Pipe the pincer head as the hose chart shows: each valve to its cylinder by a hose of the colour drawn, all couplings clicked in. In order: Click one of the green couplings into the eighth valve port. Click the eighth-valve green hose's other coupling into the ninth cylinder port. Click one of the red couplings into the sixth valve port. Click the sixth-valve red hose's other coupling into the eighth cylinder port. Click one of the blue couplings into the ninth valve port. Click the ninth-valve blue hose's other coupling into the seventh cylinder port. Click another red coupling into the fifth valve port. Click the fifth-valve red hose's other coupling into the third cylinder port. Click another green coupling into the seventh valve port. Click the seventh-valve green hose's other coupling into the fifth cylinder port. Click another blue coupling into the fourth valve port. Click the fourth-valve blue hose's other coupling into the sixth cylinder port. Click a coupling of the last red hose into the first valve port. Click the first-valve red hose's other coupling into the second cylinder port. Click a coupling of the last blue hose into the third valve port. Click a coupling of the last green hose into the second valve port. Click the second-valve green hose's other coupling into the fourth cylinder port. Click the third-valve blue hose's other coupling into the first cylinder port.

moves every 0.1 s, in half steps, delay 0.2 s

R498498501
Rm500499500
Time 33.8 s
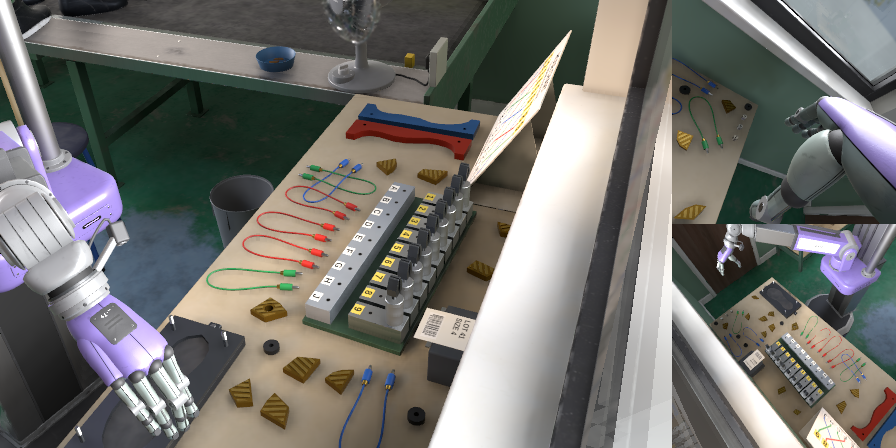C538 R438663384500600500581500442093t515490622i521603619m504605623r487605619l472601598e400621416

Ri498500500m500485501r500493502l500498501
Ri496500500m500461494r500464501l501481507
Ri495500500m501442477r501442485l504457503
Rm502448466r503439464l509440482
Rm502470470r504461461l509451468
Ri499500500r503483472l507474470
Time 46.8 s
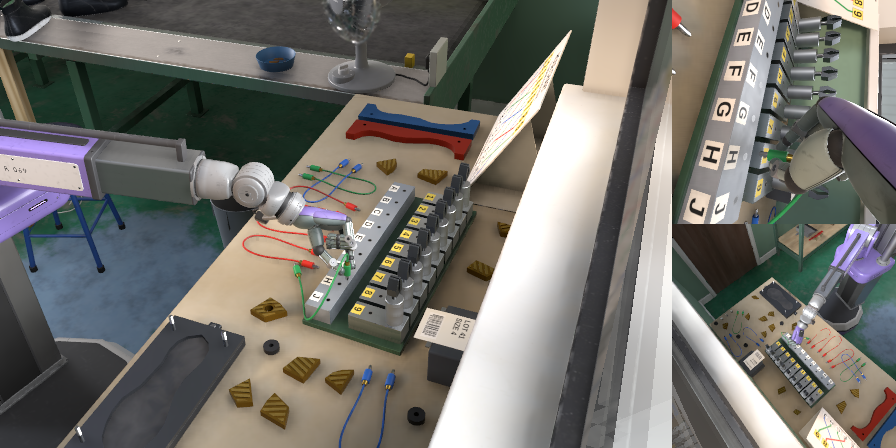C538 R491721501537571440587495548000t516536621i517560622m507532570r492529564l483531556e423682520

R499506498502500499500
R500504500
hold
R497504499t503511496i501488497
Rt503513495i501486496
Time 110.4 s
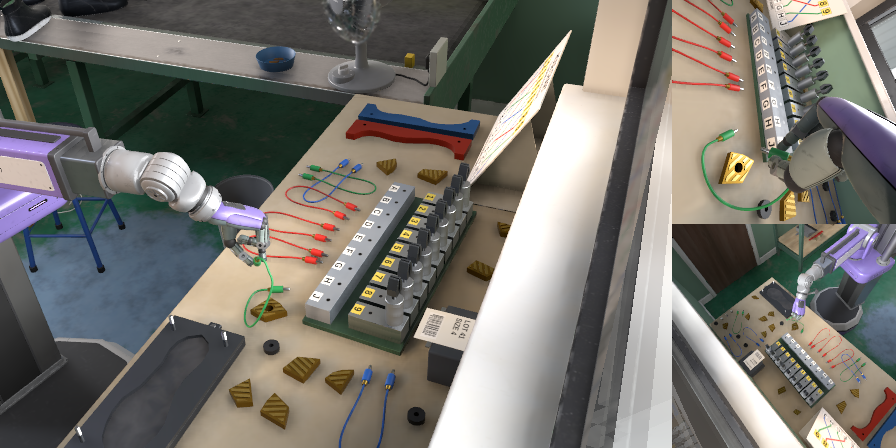C538 R454710498519593469590495543000t518539621i516562622m507533570r492529564l483531557e396664507

R548500513453478480500t501516493
R551500514450478479500
R560498514456482481500
R571496515466484485500
R578504512478490491500
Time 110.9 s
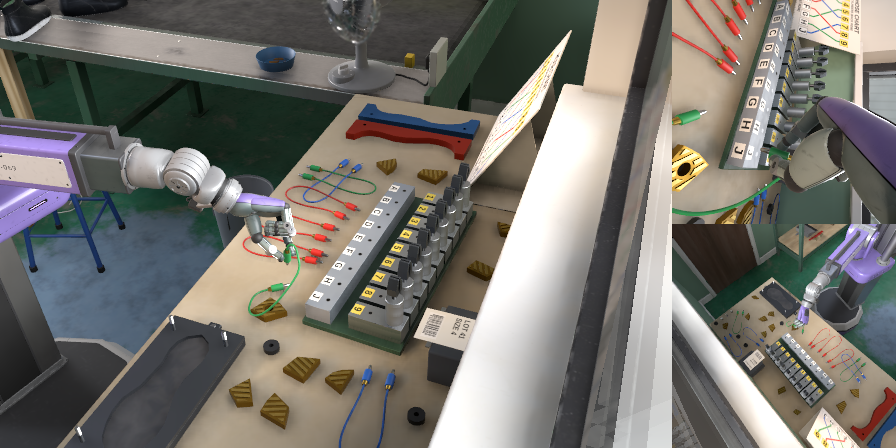C538 R468709501541569441580503559000t518539621i516562622m507533570r492529564l483531557e402671517

R578516505
R564532501
R547544496
R528542493
R517536494
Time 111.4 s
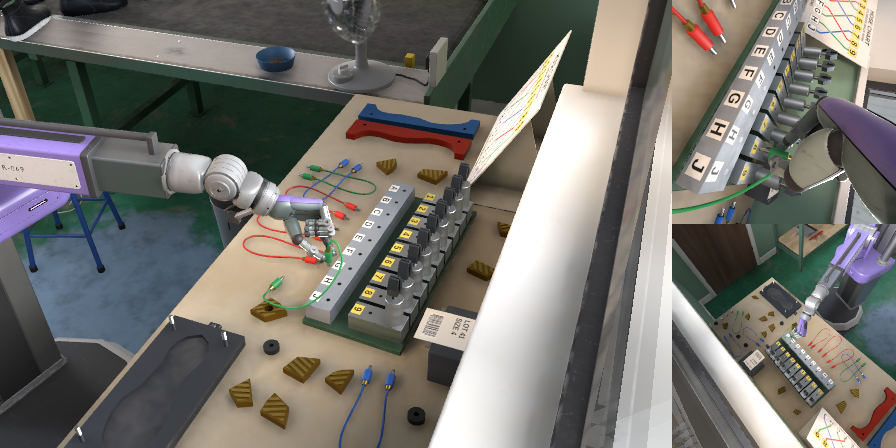C538 R486716502547561436578506562000t518539621i516562622m507533570r492529564l483531557e417677520

R507522497t500511495i501488497
R501510497t500506498i501493499
Rt499506498
R497498499m500500501l501500501
hold
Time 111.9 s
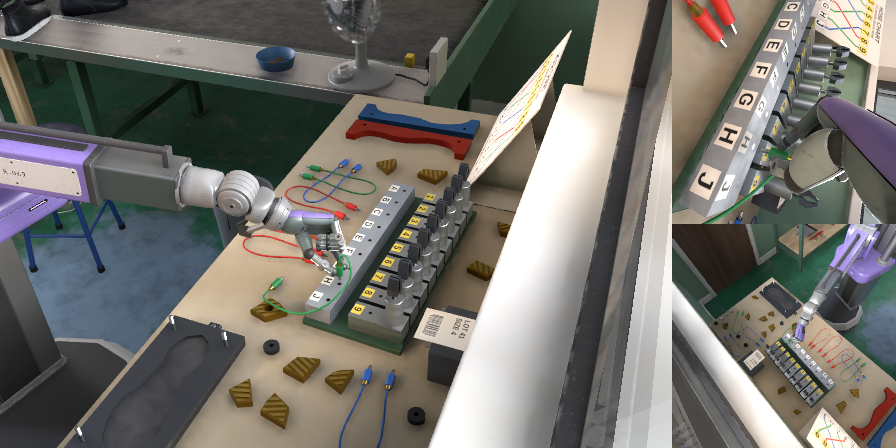C538 R488720501547561436578506563000t518538621i516562622m507533570r492529564l483531557e420682519

hold
hold
hold
hold
R495506503499500489500
